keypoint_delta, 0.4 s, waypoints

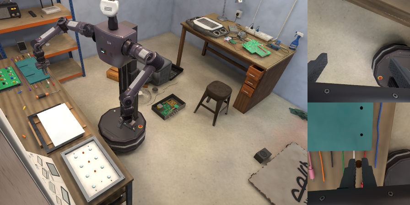R -901 1236 1606, 0 100 0, 70 0 71, 10. L -93 1171 927, 0 100 0, -82 0 58, 110. Base. Camera 2069, 5 69 72, 100 -7 0

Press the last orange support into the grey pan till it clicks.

R513500476508500507492500495 L500500499 B500500500
